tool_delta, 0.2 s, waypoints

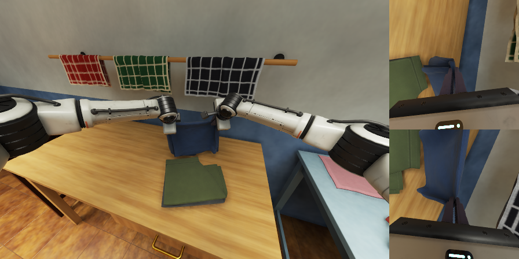R 99 331 599, -9 67 74, -9 -74 66, 6. L -116 332 569, -10 67 74, -10 -74 66, 6. Base. Head 0 32. Camera 1387, 0 53 85, 100 0 0

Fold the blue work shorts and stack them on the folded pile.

R500468506505500500499 L501468506505500500499 B500500500 E498500
